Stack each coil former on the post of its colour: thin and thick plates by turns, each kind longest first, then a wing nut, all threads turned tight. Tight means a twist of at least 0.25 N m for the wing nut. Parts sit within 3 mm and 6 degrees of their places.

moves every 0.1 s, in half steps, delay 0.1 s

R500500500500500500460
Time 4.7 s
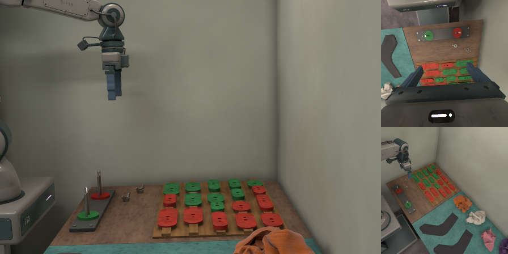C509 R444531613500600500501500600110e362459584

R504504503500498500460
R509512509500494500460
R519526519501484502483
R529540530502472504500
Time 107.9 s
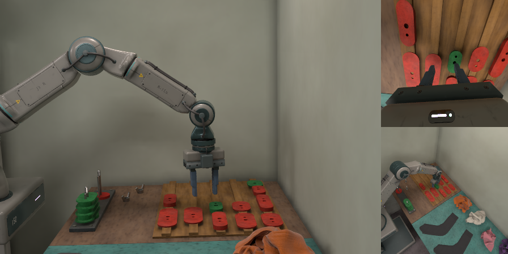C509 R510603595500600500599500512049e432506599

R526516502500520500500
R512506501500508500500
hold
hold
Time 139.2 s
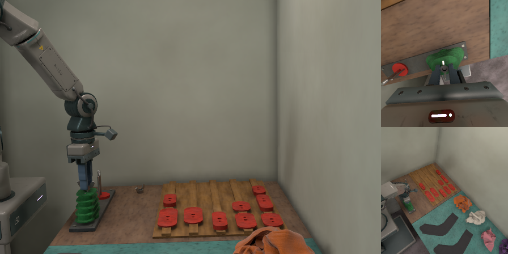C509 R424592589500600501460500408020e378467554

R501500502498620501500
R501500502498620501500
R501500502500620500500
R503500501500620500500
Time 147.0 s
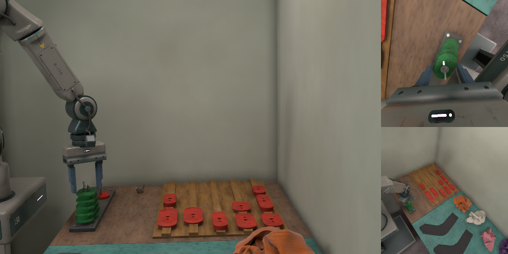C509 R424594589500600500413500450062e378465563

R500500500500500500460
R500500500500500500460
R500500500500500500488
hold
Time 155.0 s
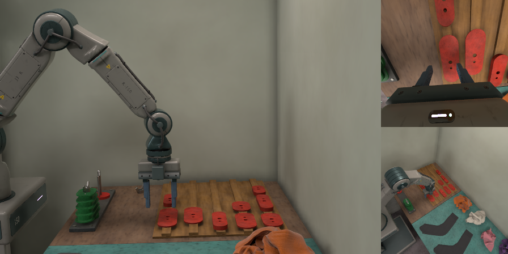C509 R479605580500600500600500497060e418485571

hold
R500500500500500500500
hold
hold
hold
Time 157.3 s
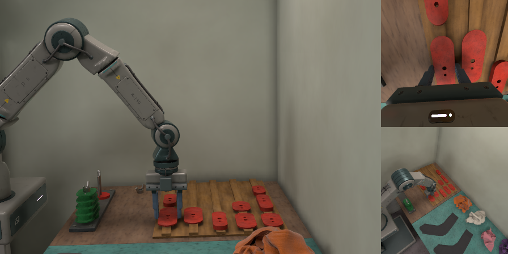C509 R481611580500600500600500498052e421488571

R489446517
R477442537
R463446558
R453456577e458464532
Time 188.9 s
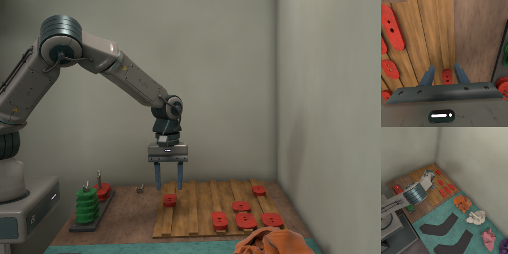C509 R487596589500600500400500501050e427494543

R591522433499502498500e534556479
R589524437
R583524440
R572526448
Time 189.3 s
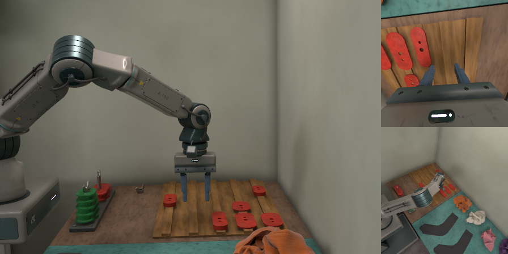C509 R505601575500600500400500502050e434506539

R561526454
R544522468
R528516480
R513508491
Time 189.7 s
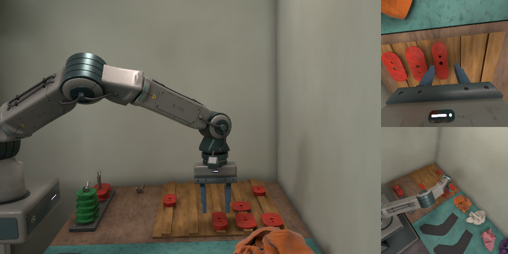C509 R514606567500600500400500502050e439514539

hold
hold
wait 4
R503504501
R504508500500498500500
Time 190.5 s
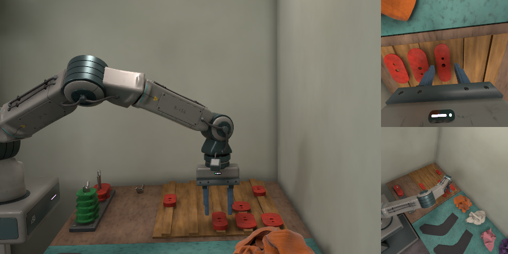C509 R515606567500600500400500502050e439514539

R504516500
R502522499
R500522500
R498514501
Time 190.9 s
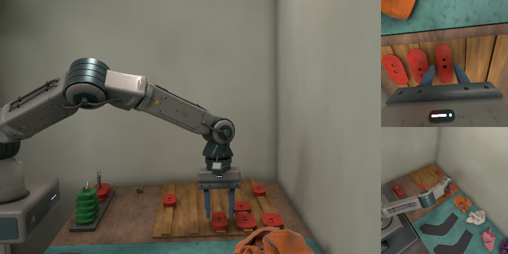C509 R516610567500600500400500501050e440517539

R498506501
hold
hold
R500500500500500500479
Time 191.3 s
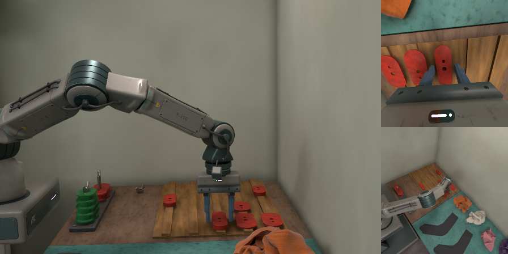C509 R516611567500600500400500501050e440517539

hold
hold
hold
R500494500
R500486500
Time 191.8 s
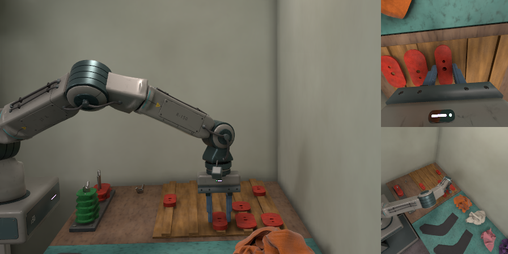C509 R516611567500600500400500501038e440517539

R497468504e491488496
R489450508
R473444521
R451448540
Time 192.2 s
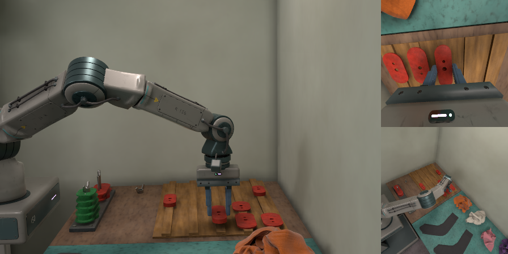C509 R514604568500600500400500501038e437511539

R433460556
R420472567
R414480573e469448514
R411484575
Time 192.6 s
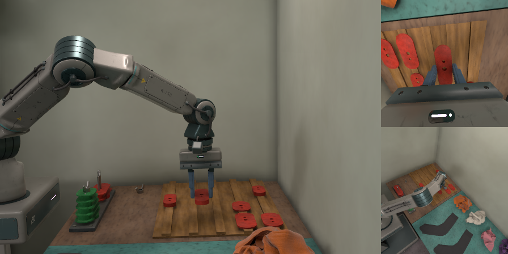C509 R500596581501600500400501501038e430499542

R411486575
R411486575
R411486575
R411486575
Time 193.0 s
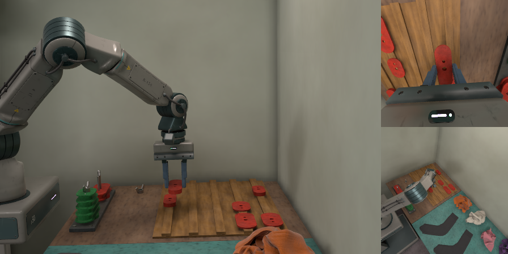C509 R482593597501600500400501501038e424488549

R409486576501498502500e476462536
R409486576e477466537
R411486575e477466542
R411484575e477468546
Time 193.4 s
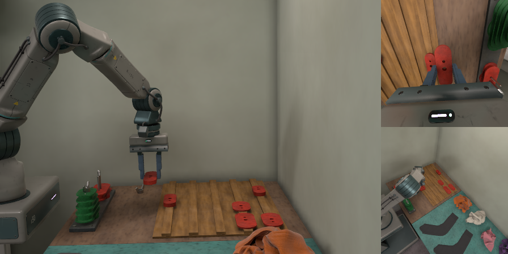C509 R463591613501600500400501500038e419480557

R413486574e478470548
R413486571e479474550
R422488567e482480546
R434492555e487486539
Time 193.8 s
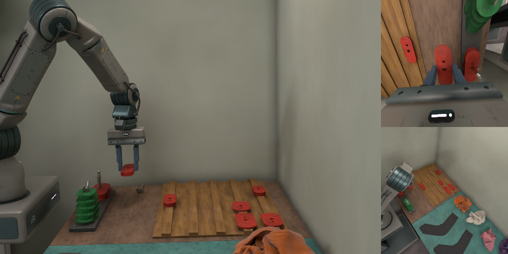C509 R445588628501600500400501500038e414474568

R452496542
R468498526
R482498514
hold
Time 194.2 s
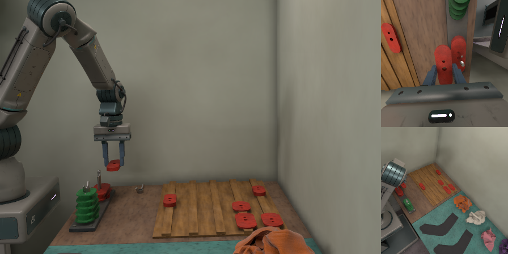C509 R436587636500600500400500500038e413473572

R498500501
hold
hold
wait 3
R491500500
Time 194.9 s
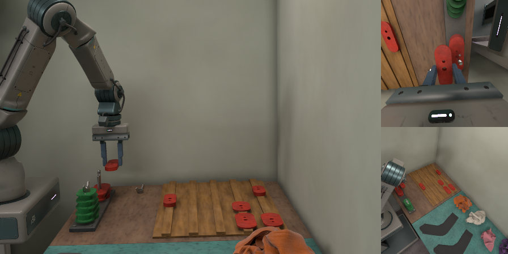C509 R436587636500600500400500500038e413473572

R478500501
R460500501
R450500500
R454502499498502501500
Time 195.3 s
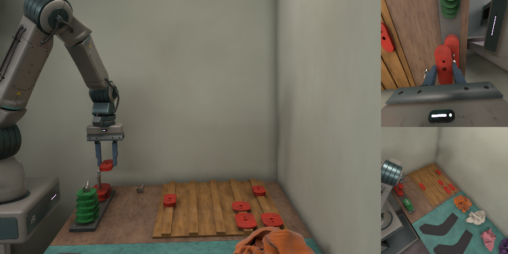C509 R429588637500600500400500500038e409470574

R468502499
R487506500
R496510500
R500512500
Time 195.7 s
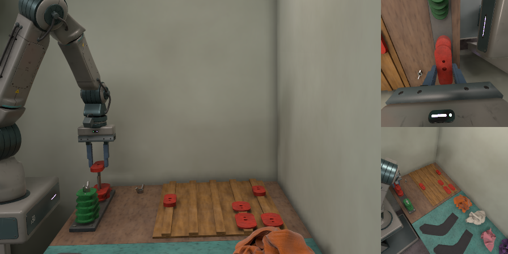C509 R424589637500600500400500501038e408470576

R500512500
hold
hold
hold
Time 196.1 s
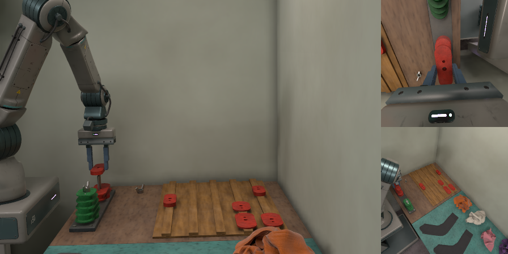C509 R424590637500600500400500501038e409470577

R500508500
R500520500
R500536500
R500546500
R500552500e541524526
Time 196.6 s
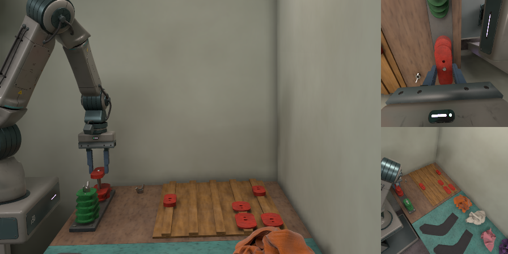C509 R424596637500600500400500501038e414473580

R500550500
R500536500
R500522500
R500510500
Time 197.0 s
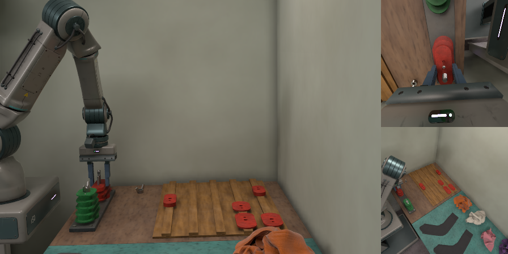C509 R425605637500600500400500501038e420476584

hold
hold
R500500500
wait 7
R500500500500500500510
hold
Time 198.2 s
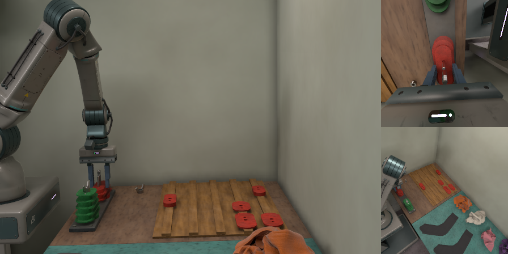C509 R425605637500600500400500501045e419476584

hold
hold
R500498500
R500490500
R500476500
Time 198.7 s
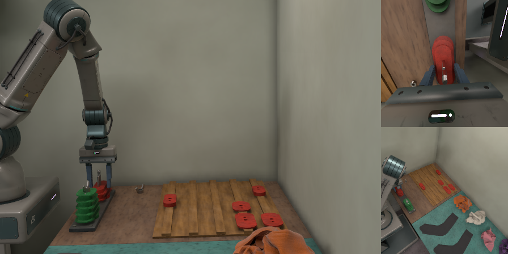C509 R425604637500600500400500501048e419476584

R500450500
R503428496
R513418491
R533426480
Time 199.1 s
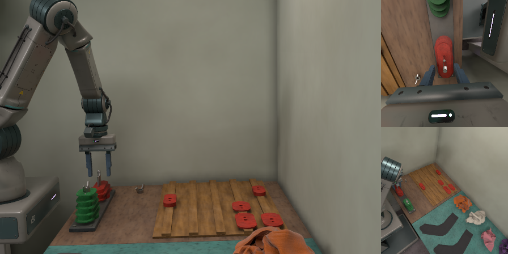C509 R426591636500600500400500501048e409470577

R566456462e488500443
R592488444500500500513e521520441
R606508435
R606514435
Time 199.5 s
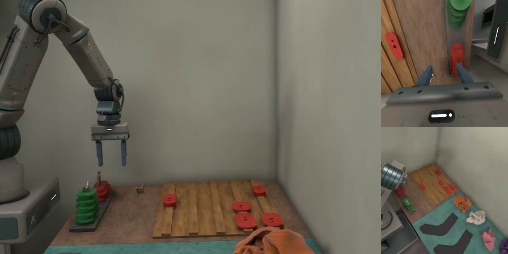C509 R442586626500600500400500501061e410473565

R605516437
R606520435
R606520435
R606520435e543548457
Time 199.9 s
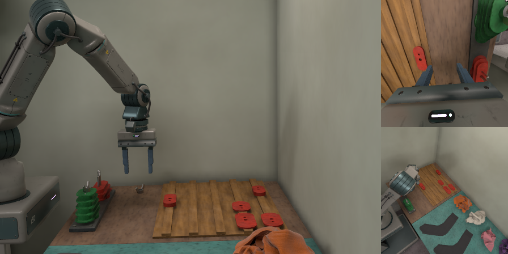C509 R464590612500600500400500501061e419481556

R605520437
R605520437
R605520437
R605520437
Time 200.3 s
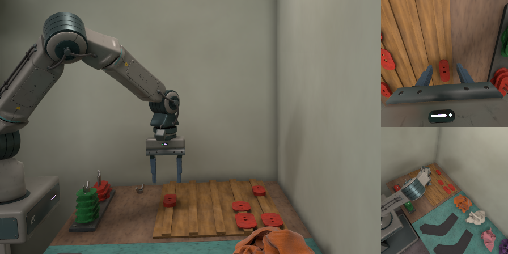C509 R485594598500600500400500501061e428492549

R605520437502502499500e541560476
R605518437e542564480
R604520435e544566488
R603520438499500498500e544568497
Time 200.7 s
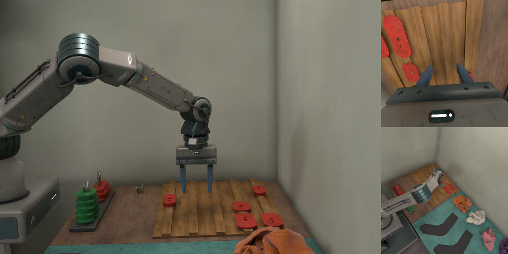C509 R507598585499600501400499502061e437505545

R600522442e544570506
R593524446e543572513
R581526452e539568518
R569526459e534562521
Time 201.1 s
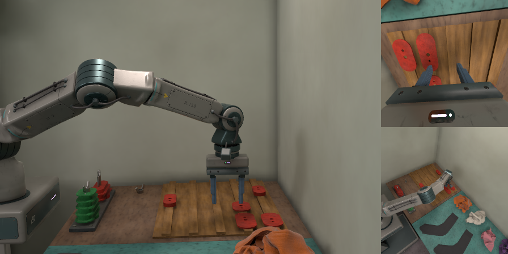C509 R526603572499600500400499502061e446520547

R549520474e526548518
R529514487
R513506495
hold
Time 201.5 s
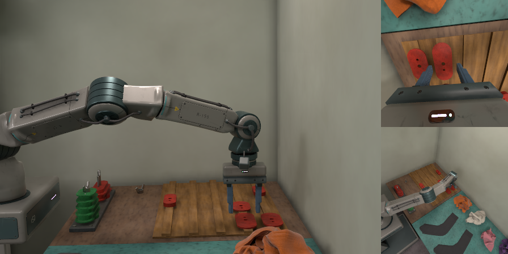C509 R533606568499600500400499502061e450528549

hold
hold
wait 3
R500506500
R500512500
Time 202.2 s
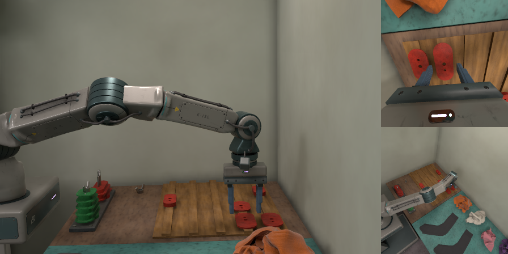C509 R533606568500600500400500502061e450528550

R500524500500498500500
R500530500
R500526500
R502518499
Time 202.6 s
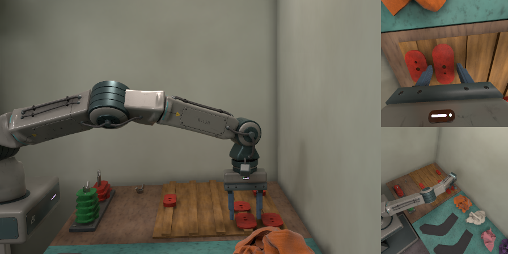C509 R533612568500600500400500501061e450530550

hold
R500502500499500498481
hold
R499500498500500500500
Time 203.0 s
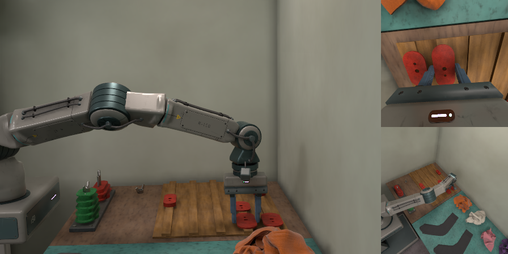C509 R533613568501600500400501501051e450530549

R500500500
R500498500
R500490500
R498478501
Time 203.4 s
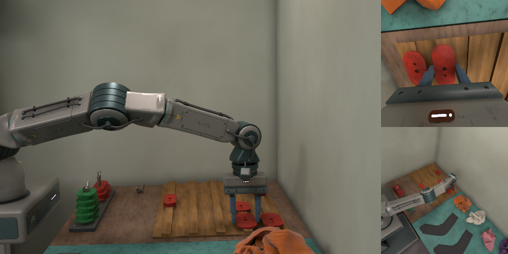C509 R533612568500600500400500501051e450530550

R492458506
R481446515500502500500
R458446532500512500500
R436454546501528502500e466430487
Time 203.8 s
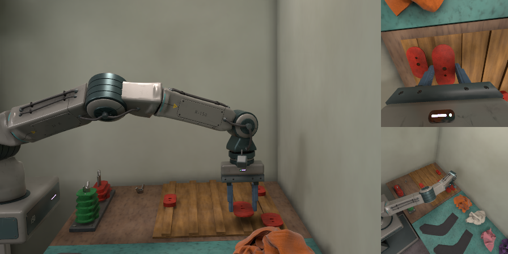C509 R529603572501600500400501504052e447521549

R421466556501556502500e460422494
R413478562501580502500e462418509
R413484562499594503500e463420524
R419486561499600503500e464426535
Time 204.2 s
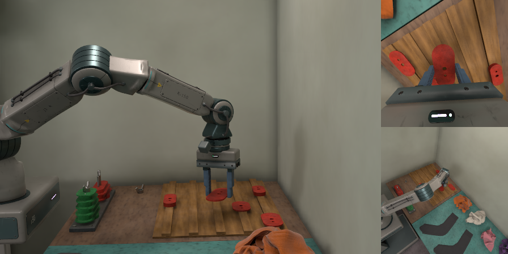C509 R512597584501600500415501552052e439504550

R425490556501602502500e465432541
R430490551500602500500e465436546
R432490550500602500500
R433490549501602502500
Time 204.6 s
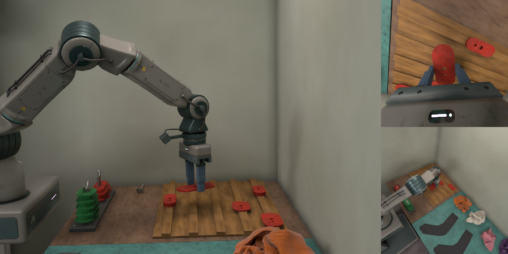C509 R497595596501600500471501596052e432491560

R433490549501604502500
R435488548501604502500
R433488549498602501500e460456557
R432490550498602501500e458460554
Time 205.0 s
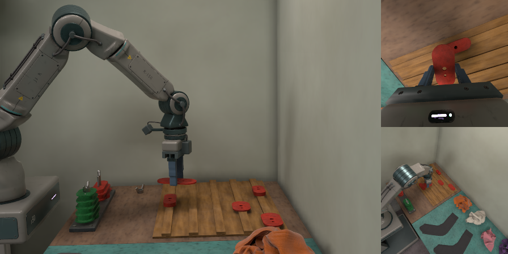C509 R484593606500600500544500590052e424480572

R428490552500602500500
R424488557500602500500
R418486562501600502500
R412486565501594502500
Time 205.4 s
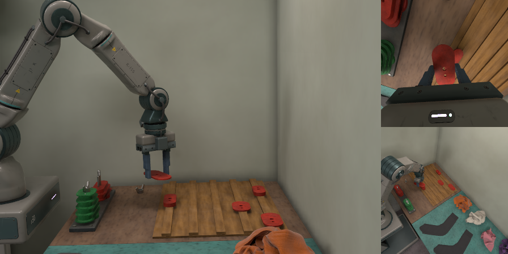C509 R468591618500600500592500538052e413472585

R410488564500572500500
R412488565500548500500
R422492558500526500500
R436494546
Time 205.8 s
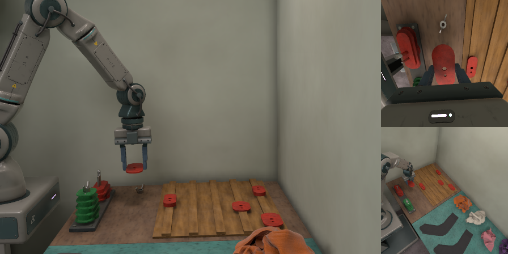C509 R450589632501600500600499500052e402467593

R457496530
R474498519
R489500508
hold
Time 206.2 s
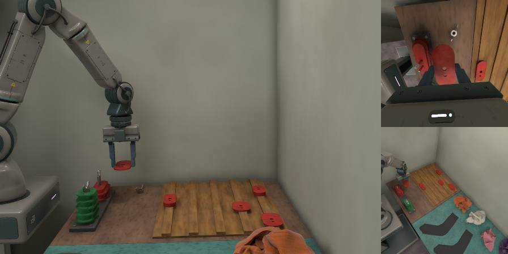C509 R444588636501600500600499500052e399466595

hold
hold
R500500500
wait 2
R494500501
R487500500
R470500500
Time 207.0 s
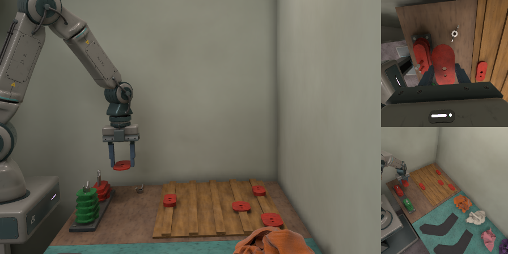C509 R443588636501600500600499500052e398466595

R459502499
R447504499
R441504500
R444502501
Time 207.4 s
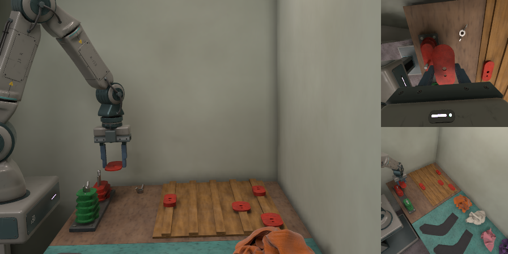C509 R434589636501600500600499500052e392464595

R453502500499500503500
R466502500
R479502500
R490504498
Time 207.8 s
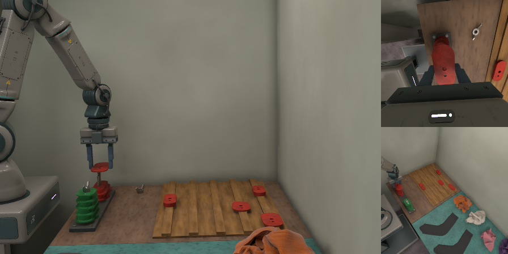C509 R425590637500600500600500500052e389463595

R497510499
R500512500
R500512500e515504499
hold
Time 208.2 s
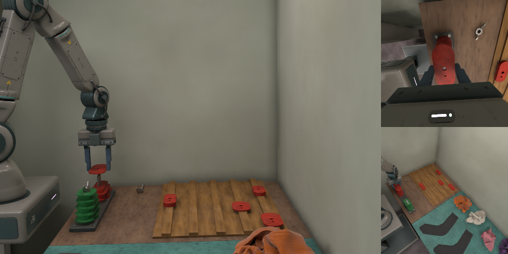C509 R424591637500600500600500500052e391463596

R500504500
hold
R500500500
hold
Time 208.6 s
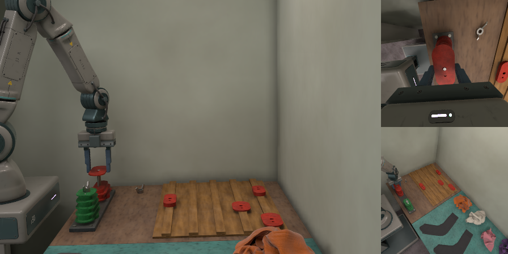C509 R424592637500600500600500500052e391464595

R500506500
R500514500
R500528500
R500538500
R500544500
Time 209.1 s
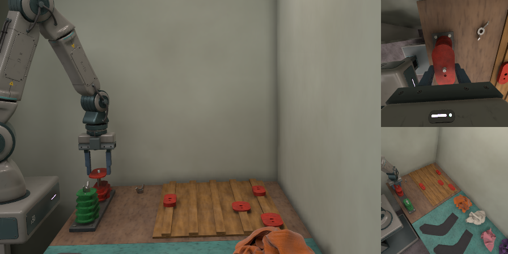C509 R424596637500600500600500500052e395465598

R500546500
R500530500
R499516498
R500508500
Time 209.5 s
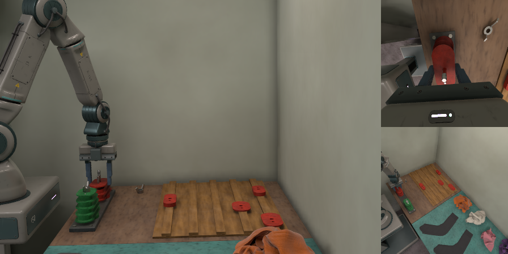C509 R424604637499600500600501500052e401468602

hold
hold
hold
R499500498499500498510
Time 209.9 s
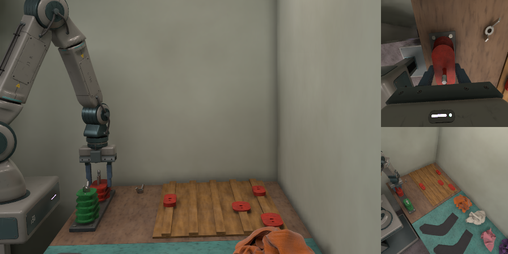C509 R424604637500600500600500500052e401468602

hold
R500498500500500500500
R502488499
R500474500
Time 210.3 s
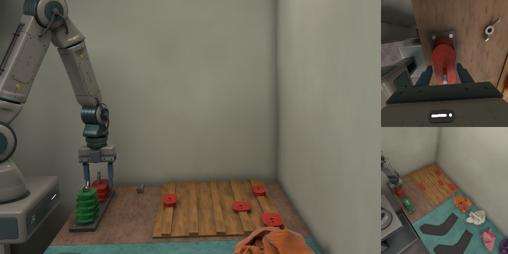C509 R424604637500600500600500500062e400468602

R500452500
R503434501
R518424495
R536430487500500500488
